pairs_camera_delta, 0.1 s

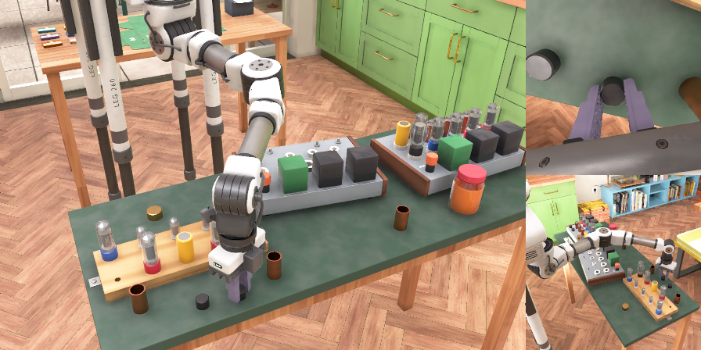R -44 219 974, 1 84 55, 57 -45 68, 24. Base. Camera 729, -1 -84 -54

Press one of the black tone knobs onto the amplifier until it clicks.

position x=+0 y=-5 z=-3 rotation rx=+0.0 ry=-0.4 rz=-0.3 grip=-24 | base forward=+0 left=+0 turn_left=+0.0
